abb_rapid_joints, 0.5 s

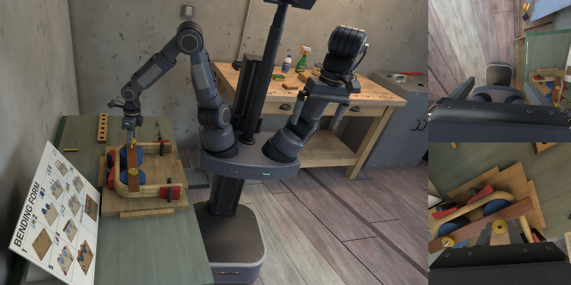R joints 34 7 -60 117 11 40 0, 63 -537 891, 0 0 -100, -98 17 0, 34. L joints -41 35 -3 41 -15 115 33, 446 21 1259, 0 0 -100, 0 -100 0, 110. Torso joints 496. Base. Camera 1125 -388 1601, -83 16 -54, 9 98 16
T_ROB_R: MoveAbsJ [33.6,7.3,-60.1,116.7,11.2,40.1,0.2], vmax, fine, tool0;
T_ROB_R: g_MoveTo 33.6;
T_ROB_L: MoveAbsJ [-40.8,35.3,-3.0,41.5,-15.4,115.1,33.1], vmax, fine, tool0;
T_ROB_L: g_MoveTo 110.0;
Set_torso [496.3];
Set_base [0.0,0.0,0.0];

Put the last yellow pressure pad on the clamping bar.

T_ROB_R: MoveAbsJ [41.5,13.7,-55.0,117.5,22.1,35.9,-9.7], vmax, fine, tool0;
T_ROB_R: g_MoveTo 0.1;
Set_base [-0.2,-0.1,0.0];
